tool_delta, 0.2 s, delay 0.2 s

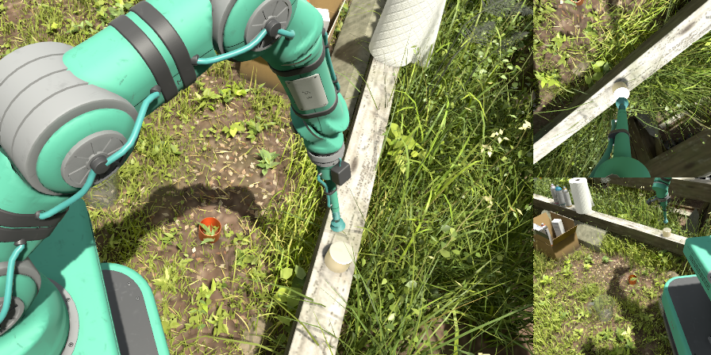R 291 867 538, 35 92 -16, 71 -15 69, 40. Camera 1257, 12 79 60, 99 -15 0

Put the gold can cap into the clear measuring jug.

R497502503499501501500
